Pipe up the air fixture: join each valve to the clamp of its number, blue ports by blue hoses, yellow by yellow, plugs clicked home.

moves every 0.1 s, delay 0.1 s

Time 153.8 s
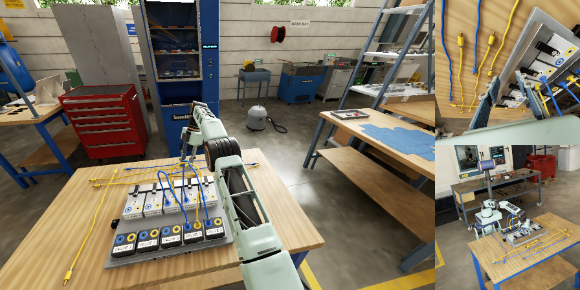C534 R461635408471591470571500430044e504573344 E488533

R482516505491525515500
R480519505492524516500
R480523505494523516500
R482524503496520515500
R487522502497513510500
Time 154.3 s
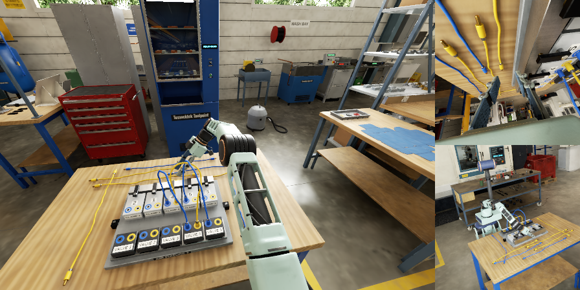C534 R450645410435572477533500405044e514568345 E488533

R493517501499506505500
R496509500501502502500
R499504499501501501500
hold
hold
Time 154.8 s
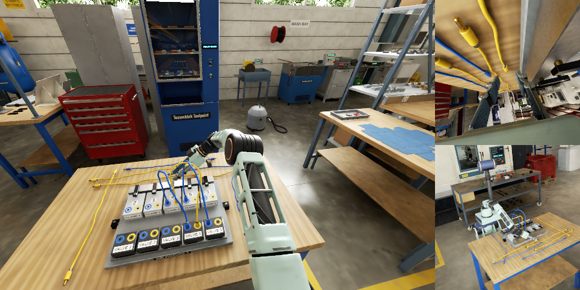C534 R446653411425564485520500402044e518569346 E488533

hold
R499507500500500500493
R498514500500500500482
R497518500
R497516501
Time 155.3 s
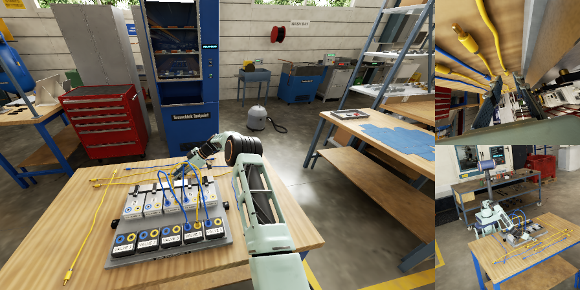C534 R446657411425564485520500402026e518571346 E488533

R499514500
R500509500
R500504500
hold
hold
R500502500500500499486
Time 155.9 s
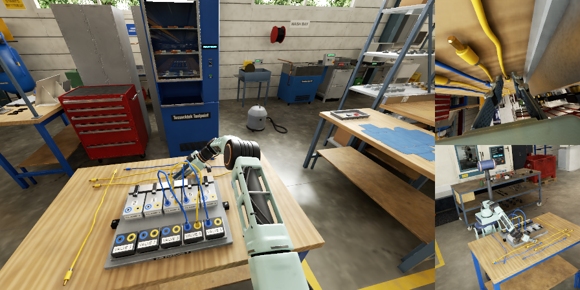C534 R445661411425564485520500402026e517575348 E488533

R499502500
hold
hold
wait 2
R498501501
R495501500
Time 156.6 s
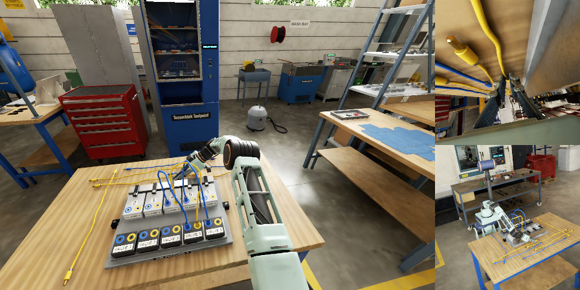C534 R445661411425564485520500402012e517575348 E488533

R494501499500500500488
hold
hold
hold
hold
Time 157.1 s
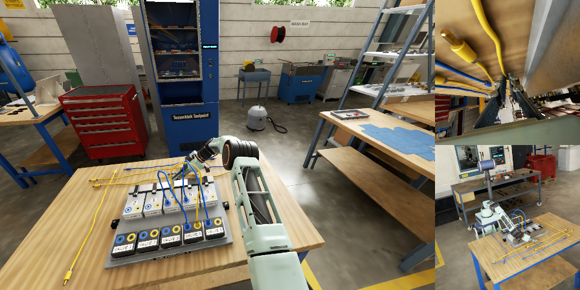C534 R444661411425564485520500402009e516575347 E488533

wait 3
R499493500
R501483499500499499500
R510468498502492495500
R521461497503483490500
R527461496505478486500
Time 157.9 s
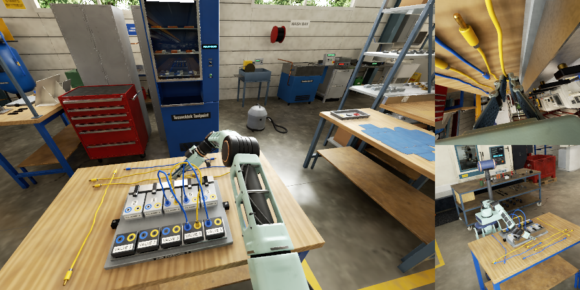C534 R447652410430568480528501404009e516571346 E488533

R529468495506476485500
R530471494507475486500
R531474492508474487500
R531478491509474488500
R532479490511474488500
